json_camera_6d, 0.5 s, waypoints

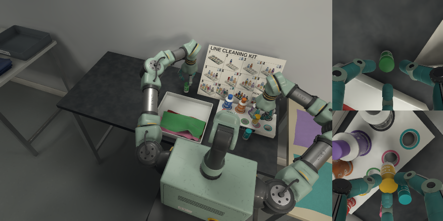R 467 26 1071, 2 60 80, -14 80 -59, 24, tips 0 -19 145, 18 9 146, -19 10 146. L 130 -184 1267, -1 54 84, 78 -52 34, 41, tips 0 29 146, 25 -15 146, -25 -14 146. Base. Camera 946, 0 -65 -76
{"right": {"position": [0.467, 0.026, 1.071], "rotation": [0.990, 0.097, -0.103, -0.139, 0.796, -0.588], "gripper": 0.024, "thumb": [0.000, -0.019, 0.145], "index": [0.018, 0.009, 0.146], "middle": [-0.019, 0.010, 0.146]}, "left": {"position": [0.130, -0.184, 1.267], "rotation": [-0.626, -0.661, 0.415, 0.780, -0.524, 0.342], "gripper": 0.041, "thumb": [0.000, 0.029, 0.146], "index": [0.025, -0.015, 0.146], "middle": [-0.025, -0.014, 0.146]}, "base": [0.000, 0.000, 0.000]}

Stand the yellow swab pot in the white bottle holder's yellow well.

{"right": {"position": [0.405, 0.006, 1.091], "rotation": [0.993, 0.080, -0.083, -0.114, 0.803, -0.585], "gripper": 0.009, "thumb": [0.000, -0.012, 0.142], "index": [0.002, 0.005, 0.139], "middle": [-0.003, 0.005, 0.139]}, "left": {"position": [0.128, -0.159, 1.302], "rotation": [-0.626, -0.662, 0.412, 0.780, -0.525, 0.340], "gripper": 0.042, "thumb": [0.000, 0.029, 0.146], "index": [0.026, -0.015, 0.146], "middle": [-0.025, -0.014, 0.146]}, "base": [0.000, 0.000, 0.000]}
